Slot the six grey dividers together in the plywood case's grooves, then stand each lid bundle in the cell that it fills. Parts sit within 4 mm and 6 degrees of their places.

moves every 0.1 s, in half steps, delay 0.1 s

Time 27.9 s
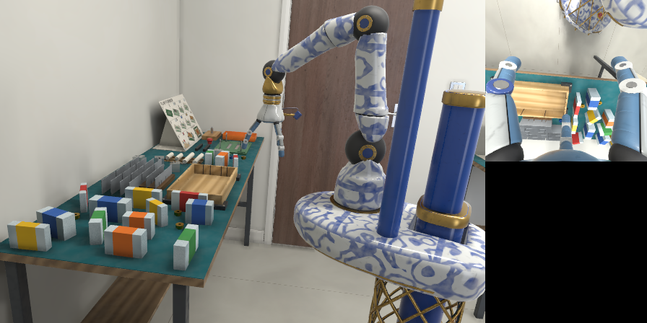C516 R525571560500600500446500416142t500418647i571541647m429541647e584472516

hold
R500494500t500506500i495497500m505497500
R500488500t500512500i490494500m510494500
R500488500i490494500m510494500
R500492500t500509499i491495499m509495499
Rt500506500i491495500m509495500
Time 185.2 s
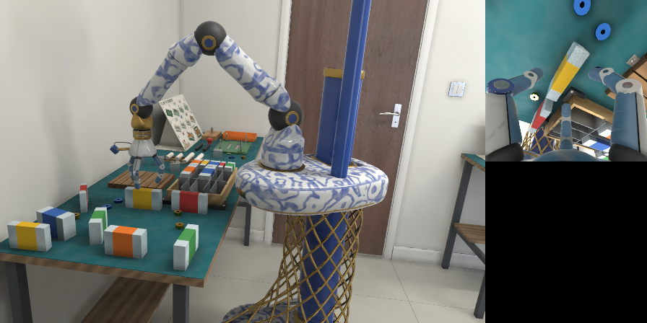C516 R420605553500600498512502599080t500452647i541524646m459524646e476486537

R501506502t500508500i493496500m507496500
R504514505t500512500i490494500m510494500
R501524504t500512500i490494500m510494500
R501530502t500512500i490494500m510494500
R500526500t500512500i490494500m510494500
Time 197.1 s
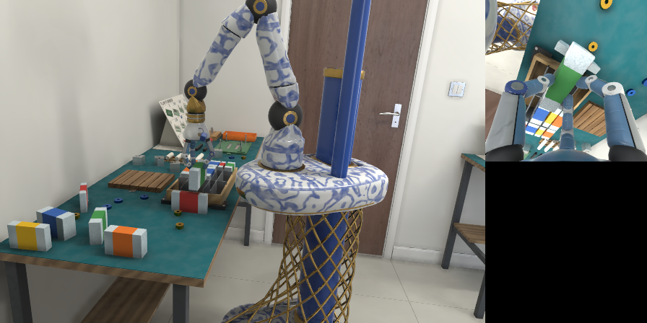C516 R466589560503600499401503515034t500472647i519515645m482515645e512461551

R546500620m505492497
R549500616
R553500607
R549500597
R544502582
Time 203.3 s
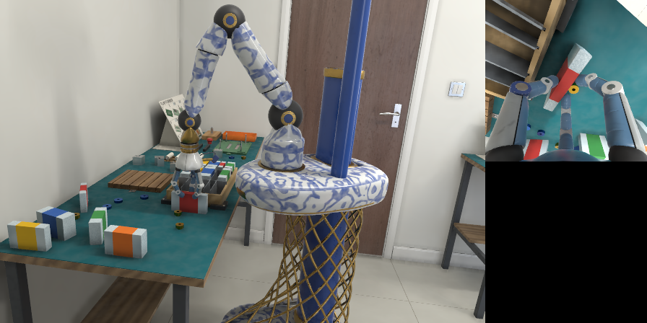C516 R460612548501600502484502401029t500479647i520512647m480512647e489473549

Rt500499499i501500500m505497500
Rt500505498i498498498m503497498
R500498500t500510497i496496497m506495497
R500482500t500512496i492494496m508494496
R500464500i492493496
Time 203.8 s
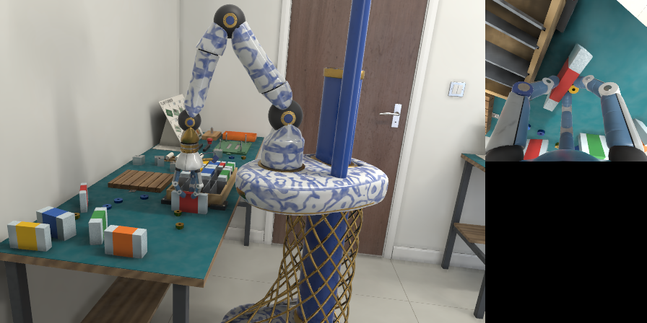C516 R460611548501600502484502401025t500480647i517512646m483511647e489473549

R501442504m508493496
R504428511500504500500i494494497m506493496
R512424536500520500500
R520430565499540498500
R526448590501564496500
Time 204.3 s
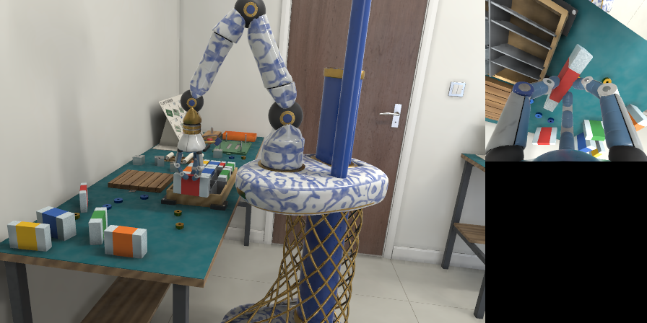C516 R462593555500600502470502405021t500480647i514511646m486511646e508463553

R532470603501580496500
R533486605503590495500
R533496605502594493500
R533500605504594492500
R531500606504592494500
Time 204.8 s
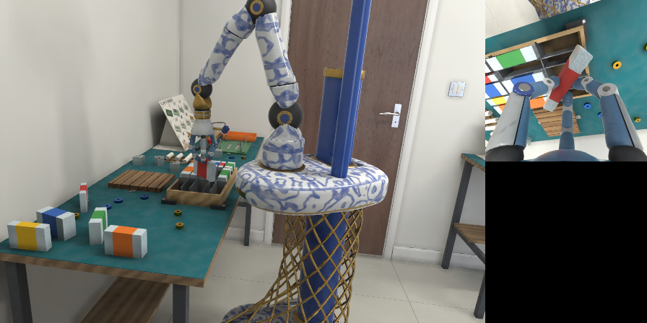C516 R470589579505600500416504447021t500480647i514511646m486511646e512462558

R531500599507582496500
R529502594507570496500
R525504580505554496500
R522508565503538497500
R515512544503522497500
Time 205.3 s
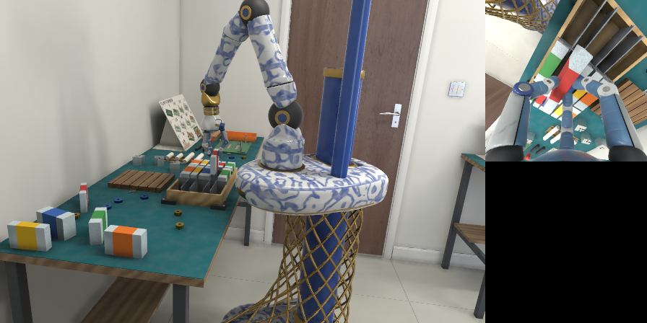C516 R477590604508600498401509510021t500480647i514511646m486511646e507465567

R509516527502512499500
R504512511
R501504504
hold
hold
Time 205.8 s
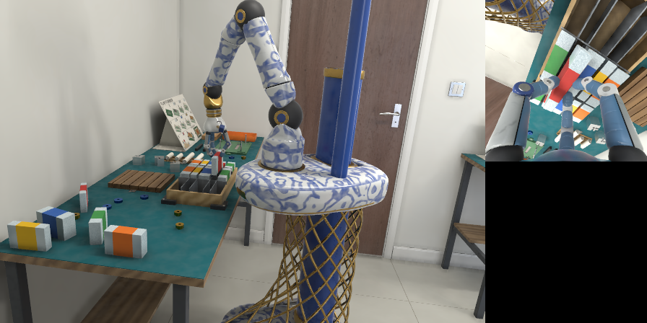C516 R478592608509600498402509515021t500480647i514511646m486511646e505466569

R501502496501498502500
R501504491499496504500
R501510491
R501516497
R500518500
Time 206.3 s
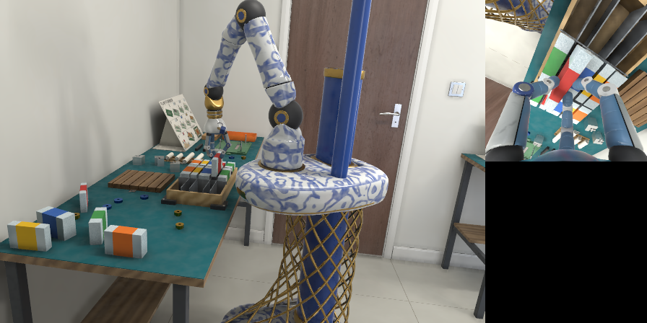C516 R479594607507600498401507513021t500480647i514511646m486511646e504466569

R500518500
R502520499
R500524500
R500530500
R500532500
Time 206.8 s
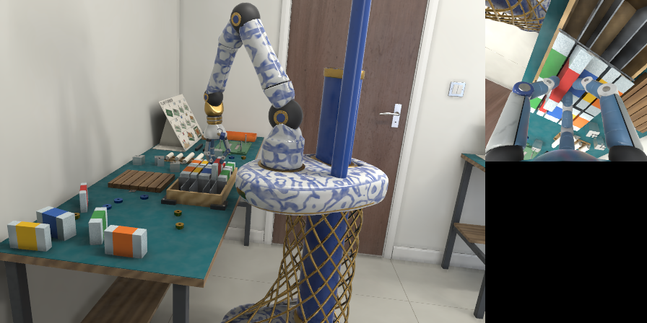C516 R478601607507600498401507513021t500480647i514511646m486511646e500469572

R500530500
R500526500
R500520500
R500510500
R500504500
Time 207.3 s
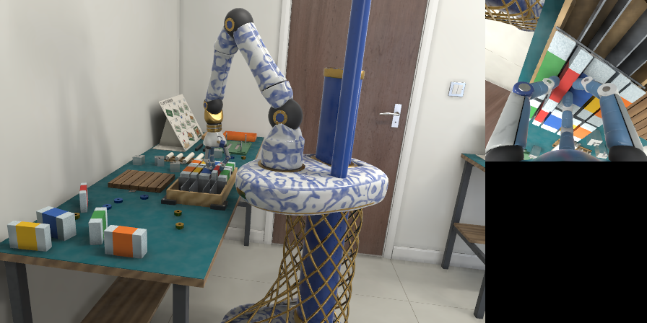C516 R478607607507600498401507513021t500480647i514511646m486511646e496472576

hold
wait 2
Rt500505499i498497499m503497499
R497498499t500500501i499500500m501500500
R497496499t500499500i501500500m499500500
R497492499t500499499i502501500m498501500
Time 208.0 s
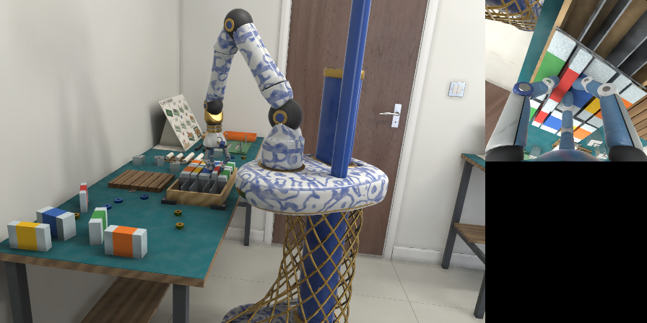C516 R478607607507600498401507513023t500479648i514512646m486512646e496472576

R497478491500498500500t500498499i503501500m497501500
R491466478500496500500t500498499i503501500m497501500
R479470450500490500500t500492499i509503500m491503500
R470482423500482500500t500488499i513505500m487505500
R460492399498474501500t500484500i517508501m483507501
